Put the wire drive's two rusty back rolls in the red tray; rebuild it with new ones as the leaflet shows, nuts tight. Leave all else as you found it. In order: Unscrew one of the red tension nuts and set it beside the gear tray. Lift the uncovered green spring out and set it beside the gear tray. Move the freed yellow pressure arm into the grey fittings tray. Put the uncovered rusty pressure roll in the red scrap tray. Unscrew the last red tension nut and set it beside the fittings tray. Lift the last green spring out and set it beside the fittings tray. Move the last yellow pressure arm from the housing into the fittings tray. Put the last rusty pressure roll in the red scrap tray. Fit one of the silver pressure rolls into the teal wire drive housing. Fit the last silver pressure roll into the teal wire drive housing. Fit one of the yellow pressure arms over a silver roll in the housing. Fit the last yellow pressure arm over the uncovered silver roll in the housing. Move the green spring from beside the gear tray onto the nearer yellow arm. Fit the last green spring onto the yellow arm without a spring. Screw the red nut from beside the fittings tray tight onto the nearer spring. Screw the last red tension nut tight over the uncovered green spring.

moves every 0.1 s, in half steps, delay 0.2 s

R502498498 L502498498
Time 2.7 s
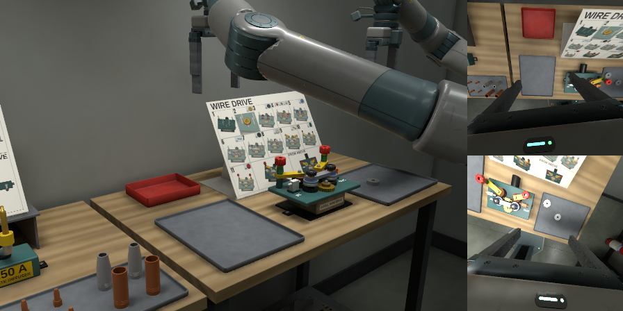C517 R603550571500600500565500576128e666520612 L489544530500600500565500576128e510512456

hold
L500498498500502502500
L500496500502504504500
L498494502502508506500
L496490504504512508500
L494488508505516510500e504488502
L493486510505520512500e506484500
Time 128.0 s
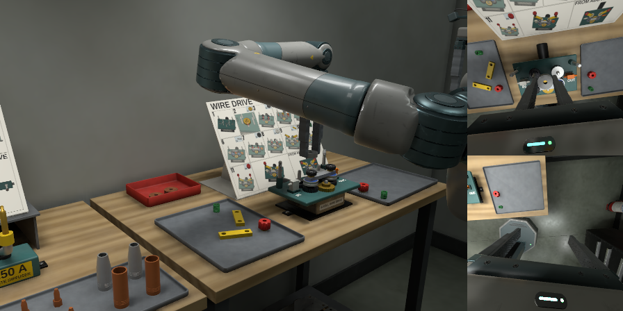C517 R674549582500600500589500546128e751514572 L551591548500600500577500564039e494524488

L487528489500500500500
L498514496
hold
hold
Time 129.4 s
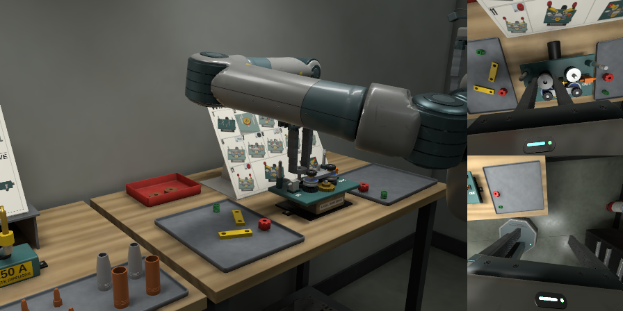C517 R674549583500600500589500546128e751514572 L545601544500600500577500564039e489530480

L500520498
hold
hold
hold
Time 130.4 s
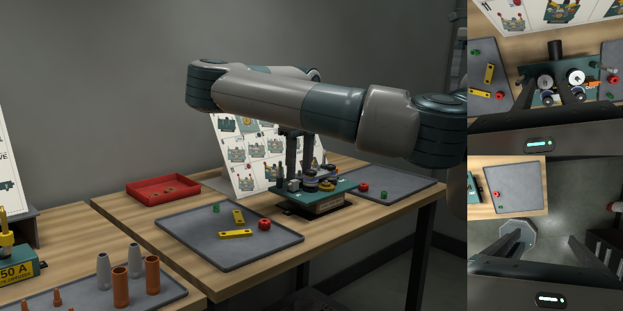C517 R674549583500600500589500546128e751514572 L545607544500600500577500564048e488534481

L500450496
L493418490500490500497
L481396479500474500507e496440470
L459402454500458500497
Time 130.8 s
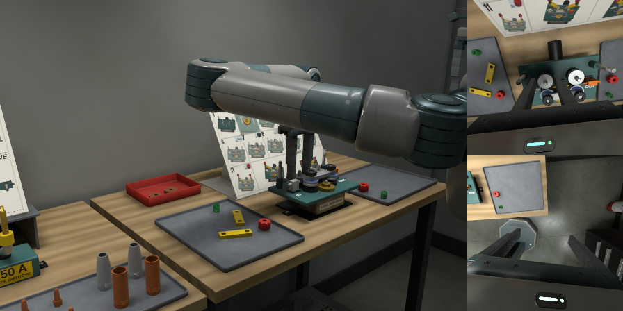C517 R674549583500600500589500546128e751514572 L545604544500600500577500564049e488533481

L436430428500450500500
L416470405500446500496
L404506393500444500500
L401534390498444500497
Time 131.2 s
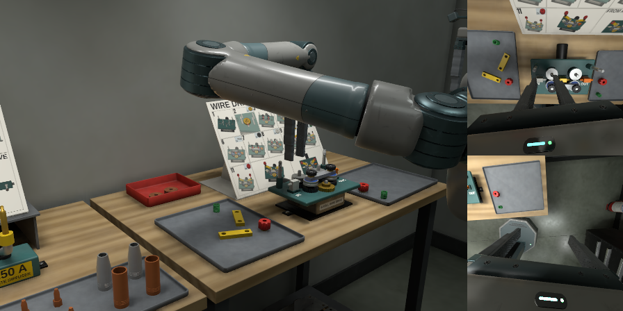C517 R674549583500600500589500546128e751514572 L540589539500600500564500577043e486524472

L403552389498442500500e470540358
L406564393498442500500
L410572397500442500500
L412580401500444500500
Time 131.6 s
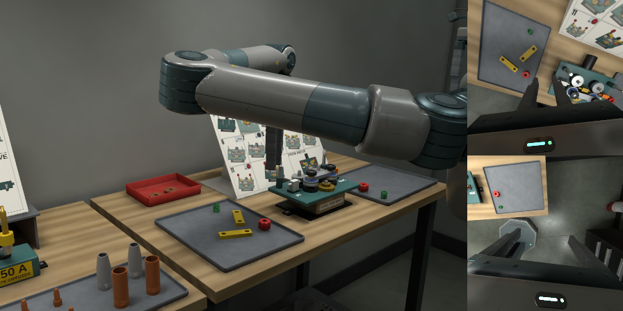C517 R673549582500600500589500546128e751514572 L524593521500600500536500593035e479529449

L416588403500444500500
L423588410498446500503
L433588422498450502500
L448578441498458502496
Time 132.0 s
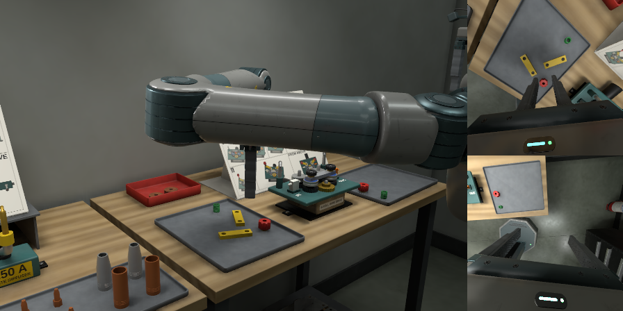C517 R673549582500600500589500546128e751514572 L509605505501600500504500600035e478538425

L468564462500470502500
L483544479500480502500
L493524490
hold
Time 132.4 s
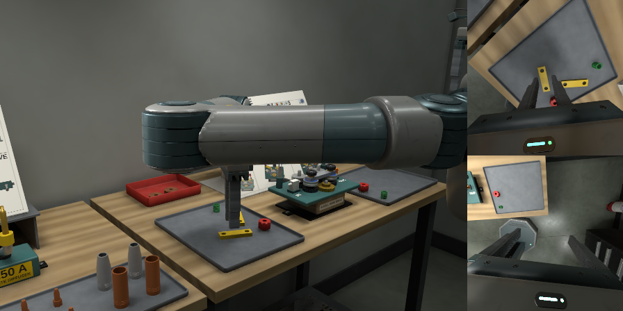C517 R673549582500600500589500546128e751514572 L499619495500600500479500598034e479544412

hold
hold
hold
hold
hold
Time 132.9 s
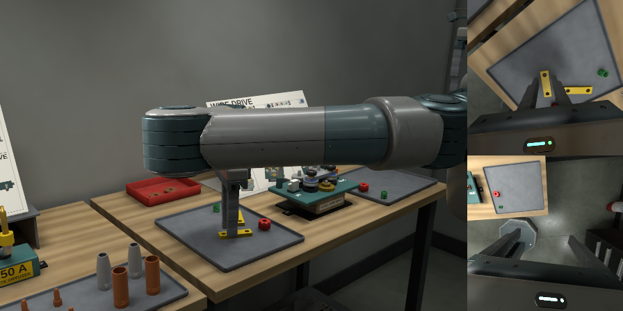C517 R673549582500600500589500546128e751514572 L498622493500600500474500597034e480545411

hold
L502498502
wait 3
L502498498
hold
hold
L502508498
L502516498
